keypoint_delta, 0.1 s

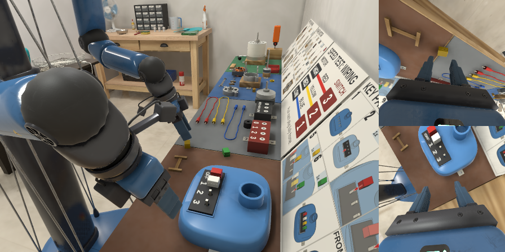R -67 293 283, 25 91 33, 79 0 -61, 61. L -28 387 653, 38 93 1, -2 0 100, 42. Base. Camera 443, -2 49 87, 100 5 0

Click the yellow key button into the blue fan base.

R500500500 L499503501500500499501500499 B500500500
